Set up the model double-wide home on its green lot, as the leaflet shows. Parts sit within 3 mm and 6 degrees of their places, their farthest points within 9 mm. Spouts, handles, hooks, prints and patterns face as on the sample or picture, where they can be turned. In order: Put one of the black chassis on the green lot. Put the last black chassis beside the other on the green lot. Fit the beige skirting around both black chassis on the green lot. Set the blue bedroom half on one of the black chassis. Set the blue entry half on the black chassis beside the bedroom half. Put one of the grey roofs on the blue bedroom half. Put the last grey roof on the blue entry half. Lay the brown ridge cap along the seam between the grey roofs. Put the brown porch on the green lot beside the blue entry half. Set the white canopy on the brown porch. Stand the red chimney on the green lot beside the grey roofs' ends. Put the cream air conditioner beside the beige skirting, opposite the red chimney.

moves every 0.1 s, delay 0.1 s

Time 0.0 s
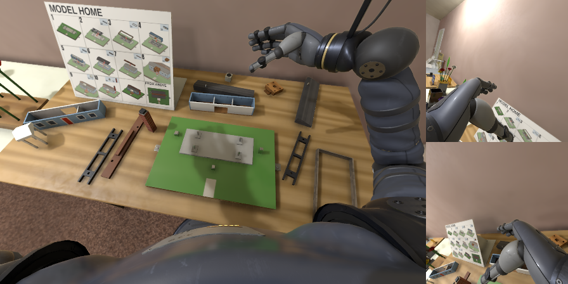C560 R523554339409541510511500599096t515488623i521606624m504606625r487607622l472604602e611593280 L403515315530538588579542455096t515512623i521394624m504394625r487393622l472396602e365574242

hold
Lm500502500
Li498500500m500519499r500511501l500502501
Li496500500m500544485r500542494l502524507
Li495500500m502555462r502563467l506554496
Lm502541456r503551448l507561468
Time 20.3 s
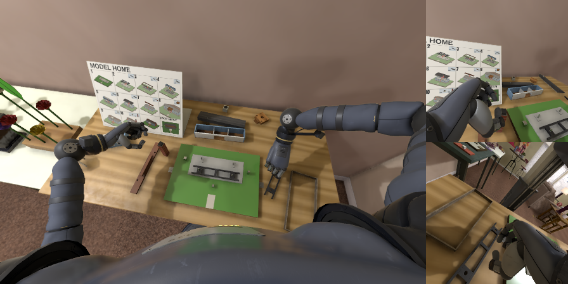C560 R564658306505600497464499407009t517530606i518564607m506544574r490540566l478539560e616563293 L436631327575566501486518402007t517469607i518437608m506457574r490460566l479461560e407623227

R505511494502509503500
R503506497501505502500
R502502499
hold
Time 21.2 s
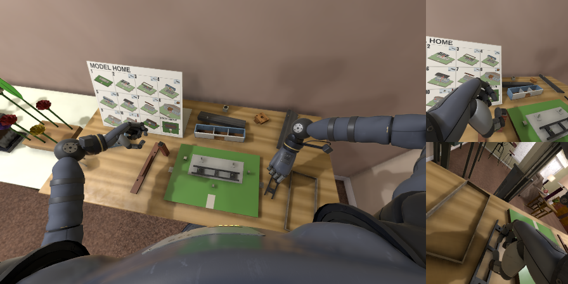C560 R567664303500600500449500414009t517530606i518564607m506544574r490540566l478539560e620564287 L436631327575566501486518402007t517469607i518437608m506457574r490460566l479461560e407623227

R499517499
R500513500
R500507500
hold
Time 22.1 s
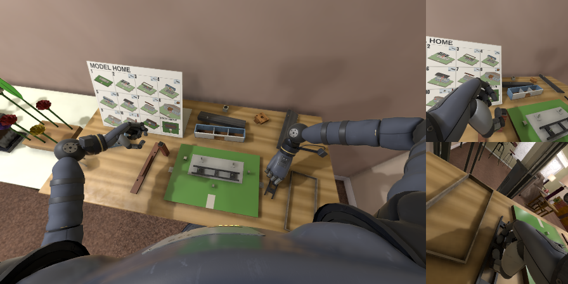C560 R567670303500600500449500414004t517533607i518561608m506544574r490540566l478539560e618568289 L436631327575566501486518402007t517469607i518437608m506457574r490460566l479461560e407623227

Rt500501500i501495500
Rt500501500i500495500
R500501500t500502500i500495500
Rt500499499i500499499
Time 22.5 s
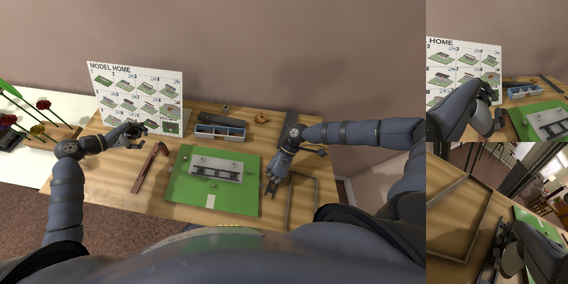C560 R567670303500600500449500414000t517535607i519555608m506544574r490540566l478539560e618568289 L436631327575566501486518402007t517469607i518437608m506457574r490460566l479461560e407623227

Rt501502498i501498498m500500498r500500499l501500499
Rt501504497i501497497m500500497r500500497l501500497
Rm500500497
Ri500496499m500500497r500500497l501500497
Rm500500497r500500497l501501497
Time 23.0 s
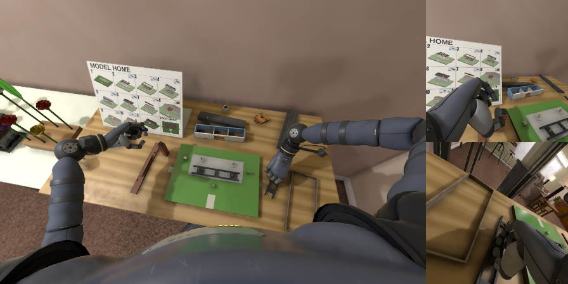C560 R567670303500600500449500414000t518536605i519555607m507544571r490540563l479539557e618568289 L436631327575566501486517402007t517469607i518437608m506457574r490460566l479461560e407623227

Rm500500497
Rm500500497r500500497l500500498
R500497500m500500497r500500497l500500498
R500492500
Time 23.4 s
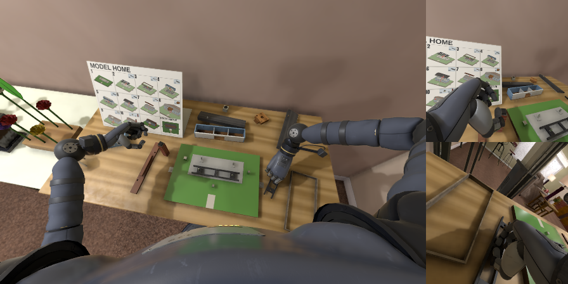C560 R567670303500600500449500414000t518535606i519555607m507544568r490540560l479540554e618568289 L436631327575566501486518402007t517469607i518437608m506457574r490460566l479461560e407623227

R500487500t500505498i501496498m500500497r500501498l500501498
R500485500
R500488500
Ri501495498m500501498r499501499l500501499
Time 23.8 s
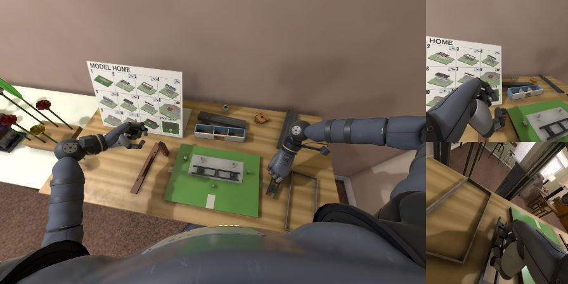C560 R567666303500600500449500414000t517536606i519555608m507544564r490541558l479540552e620566288 L436631327575566501486518402007t517469607i518437608m506457574r490460566l479461560e407623227

hold
hold
R497497501500497501500r500502499
R494493501500494501500e496496507
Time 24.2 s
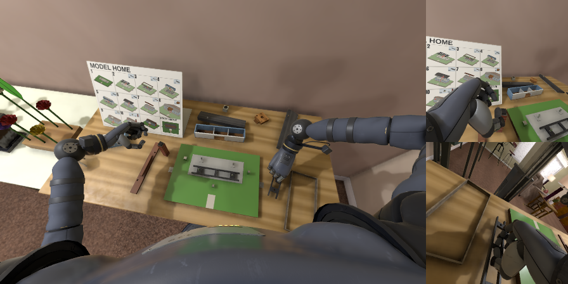C560 R567664303500600500449500414000t517536606i519554608m507545562r490541557l478541551e620565287 L436631327575566501486517402007t517469607i518437608m506457574r490460566l479461560e407623227

R490491502500490500500
R487491502499485500500
R483491503499480500500
R480490505499478500500
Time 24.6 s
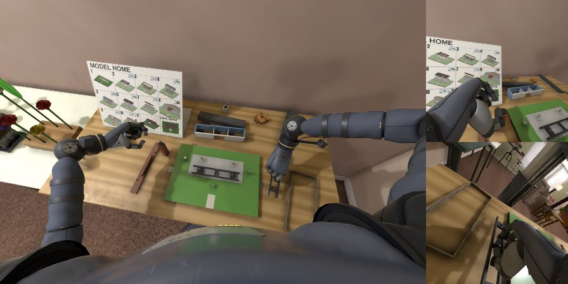C560 R563661303499600499463499407000t517536606i519554608m507545562r490543556l478541551e617564292 L436631327575566501486518402007t517469607i518437608m506457574r490460566l479461560e407623227

R476491506499476500500
R474492506499475500500
R472492506499475500500
R470493507499475500500
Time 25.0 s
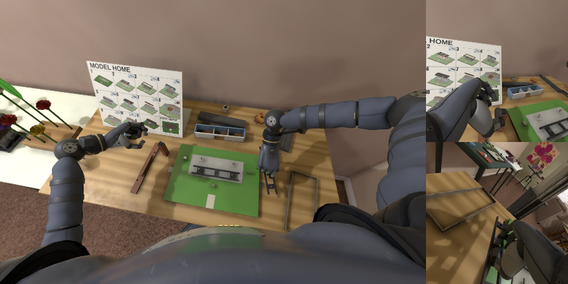C560 R553657306500600498499498400000t517536606i519554608m507545562r490543556l478541551e606565303 L436631327575566501486518402007t517469607i518437608m506457574r490460566l479461560e407623227

R468494507499475499500
R466494507499475499500e455500524
R465495507499476500500e454499521
R465496507499476500500
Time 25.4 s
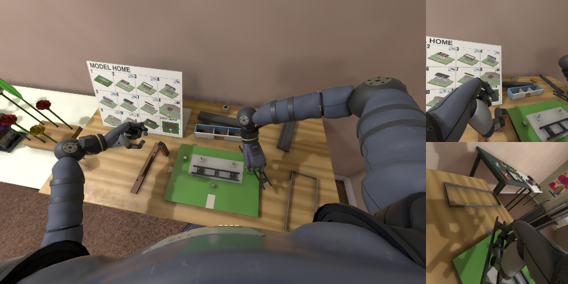C560 R539654309502600496537496407000t517536606i519554608m507545562r490543556l478541551e588566314 L436631327575566501486517402007t517469607i518437608m506457574r490460566l479461560e407623227

R467498507499475499500
R468499506499475499500t501504499i500495497
R470500506499475499500
R471501505500475499500
